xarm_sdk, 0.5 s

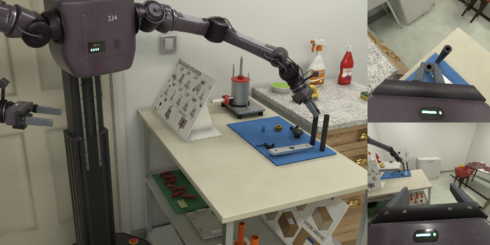R 340 -282 336, 54 83 -14, 84 -53 12, 110. L 495 771 152, 56 28 -78, 45 -89 0, 20. Base. Camera 1532 -673 821, -74 54 -39, 59 81 0
right.set_servo_cartesian([340.2, -281.6, 335.7, 141.2, -79.3, 96.0])
right.set_gripper_position(850)
left.set_servo_cartesian([494.7, 771.4, 152.2, -179.9, -38.9, 26.8])
left.set_gripper_position(154)
base.move(0.0, 0.0, 0.0)

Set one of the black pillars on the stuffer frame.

right.set_servo_cartesian([340.1, -281.8, 335.7, 141.6, -79.4, 95.7])
left.set_servo_cartesian([494.1, 771.5, 153.9, -179.9, -39.0, 26.8])
left.set_gripper_position(82)
base.move(0.1, 0.0, 0.0)
